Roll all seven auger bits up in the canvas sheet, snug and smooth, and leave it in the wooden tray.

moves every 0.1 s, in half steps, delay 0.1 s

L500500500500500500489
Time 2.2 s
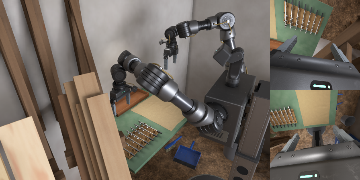C531 R549641564500600500559500581110e623571560 L471665481500600500441500419110e509594431

L517508495500514500500e507496487
L543522490500536500476e515492466
L564534484500554500500e513496452
L573538480500564500477
L575540480500566500500
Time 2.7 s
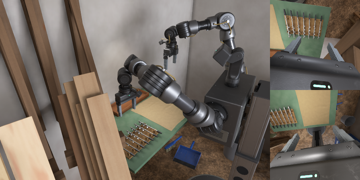C531 R549641564500600500559500581110e623571560 L482671478500600500417500444073e511593422

L575542482500566498487
L575542482500566498500
L575542482500566498490
L571538481500562500500
L564534484500556500500
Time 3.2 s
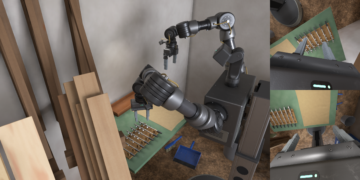C531 R549641564500600500559500581110e623571560 L502682473500600500400500501050e512596412

L543522488500538498500
L519510496500518498500
hold
hold
hold
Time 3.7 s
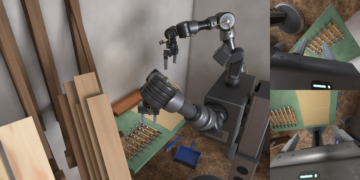C531 R549641564500600500559500581110e623571560 L507685471500600500402500519050e512597411

R502496500 L500496500
R502488500e500488500 L500488500e496494499
R500478500e500476500 L500478500e494482501
R500466500e500464502 L500466500e496468501
R500458500e500458500 L500456500e500458500
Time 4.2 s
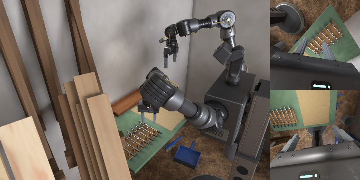C531 R549637564500600500559500581110e623567560 L507680471500600500402500518050e512593411

R502448500e501454496 L502448500e504452499
R502444500e501454494 L502446500e506450499
R502452500e500456498 L500452500e502454500
R500454500e500456500 L500452500e500456500
R498460500e500458502 L500458500e498458500
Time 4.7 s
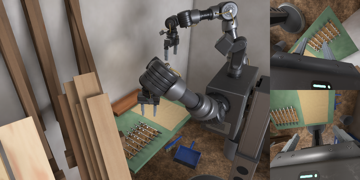C531 R549623564500600500559500581110e623555559 L507667471500600500402500518050e513581410

R498458500e500458500 L500458500e500456500
R500456500e500458500 L500458500e500456502
R502458500e500458500 L500458500e500458502
R502458500e500458500 L500458500e500458502
R500458500e500458500 L500456500e500458500
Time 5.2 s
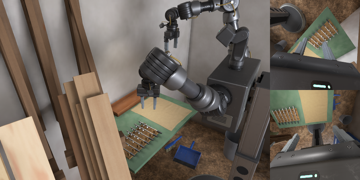C531 R549612564500600500559500581110e623544559 L507656471500600500402500518050e513569410

R500458500e500458500 L500458500e500458500
R500458500e500458500 L500458500e500458500
R500460500e500458502 L502460500e498458502
R500456500e500456500 L502456500e500456502
R502456500e500456500 L500456500e500456500
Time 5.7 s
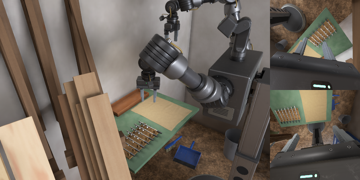C531 R549601564500600500559500581110e623532559 L507645471500600500402500518050e513558410

R502458500e500458500 L500458500e500458500
R500462500e500458502 L500462500e498460502
R500468500e499458506 L500468500e493462503
R500478500e499468506 L500478500e493472503
R500490500
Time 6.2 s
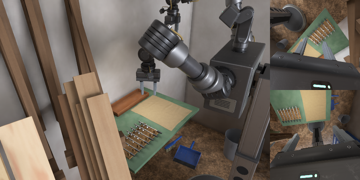C531 R549592564500600500559500581110e623522560 L507636471500600500402500518050e512548411

hold
L500498500
hold
hold
hold
B500500494
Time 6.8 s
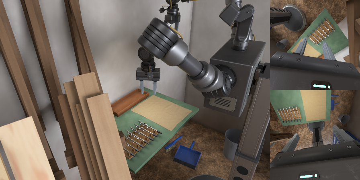C531 R549592564500600500559500581110e623522560 L507635471500600500402500518050e512548411

B500500481
R502500502 B500500465
L501498504 B500500452
R505500507 L503498507 B500500442
L503498507 B500500433
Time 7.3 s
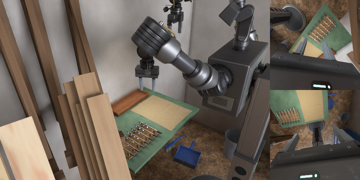C531 R558592572500600500567500574110e633522560 L506635485500600500404500529050e503548427

R504498503 B500500427
B500500425
B500500427
B500500431
B500500437
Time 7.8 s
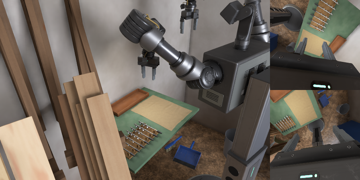C531 R585591588500600500585500553110e654522556 L512635518500600500415500553050e493548463

B500500446
L500500498 B500500458
R498500498 B500500472
B500500487
R494500497 L497500495 B507500497
